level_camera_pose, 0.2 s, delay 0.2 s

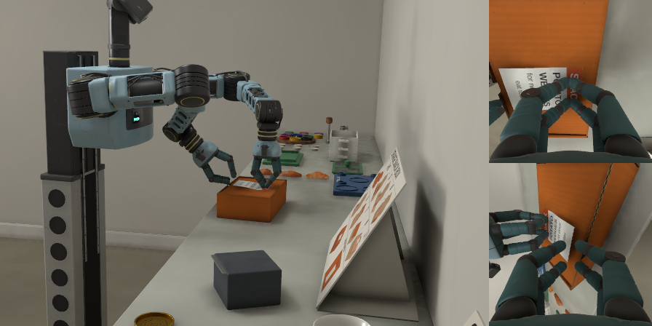R -38 401 1816, 74 67 0, -67 74 1, 11, tips 18 -14 131, 19 14 131, -19 14 131, -19 -14 131. L 76 412 1788, 0 100 0, 97 0 -25, 0, tips 18 3 130, 19 -7 131, -19 -5 130, -19 6 130. Base. Camera 502, 0 19 98, 100 -2 0
R491600704574567500433574501011t500500500i500500500m500500500r500500500 L519603697500600500597500475000t500500500i500500500m500500500r500500500 B500500500

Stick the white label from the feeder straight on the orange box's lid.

R487600705574567500433574501013r500499500 L519605697500600500597500475000t500493497i500514494m500512494r500488495
